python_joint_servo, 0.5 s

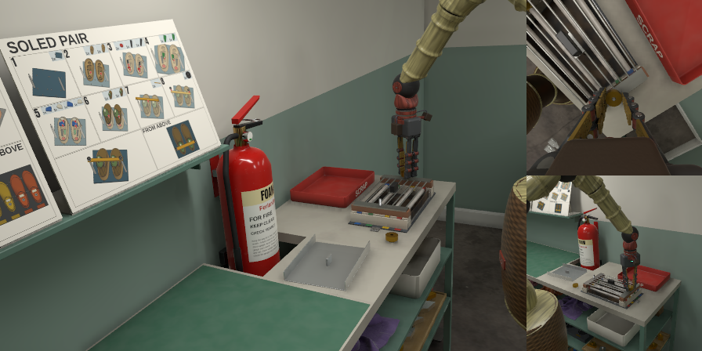R joints 43 16 34 92 0 37 -80, 430 -377 85, 0 0 -100, 60 -80 0, 31. Torso joints 210. Base. Camera 462 1263 645, 25 -91 -32, -97 -23 -9
arm.servo_j([0.757, 0.275, 0.601, 1.611, 0.000, 0.646, -1.403])
arm.gripper.move(0.031)
torso.move(0.210)
base.move(0.000, 0.000, 0.000)

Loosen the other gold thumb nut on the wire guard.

arm.servo_j([0.757, 0.268, 0.600, 1.614, 0.005, 0.650, -2.620])
arm.gripper.move(0.023)
